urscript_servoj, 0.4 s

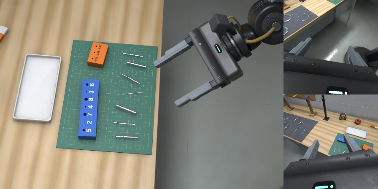R joints 16 136 -45 144 -1 -36 -58, 405 -544 254, 83 -28 -49, -24 -96 14, 76. L joints 75 38 -57 102 -66 20 -127, 530 79 189, -2 -83 -56, -96 17 -21, 110. Torso joints 638. Camera 765 -274 1015, -35 -33 -88, -75 66 5
servoj([0.2841, 2.3787, -0.7897, 2.5102, -0.0225, -0.6230, -1.0041]) # right
rq_move(79) # right
servoj([1.3129, 0.6625, -0.9876, 1.7849, -1.1469, 0.3484, -2.2188]) # left
rq_move(0) # left
set_torso([0.638])

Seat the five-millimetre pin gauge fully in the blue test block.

servoj([-0.2489, 2.5622, -0.6723, 2.4754, -0.1751, -0.8634, -0.1972]) # right
rq_move(201) # right
servoj([1.3159, 0.6601, -0.9879, 1.7823, -1.1486, 0.3494, -2.2179]) # left
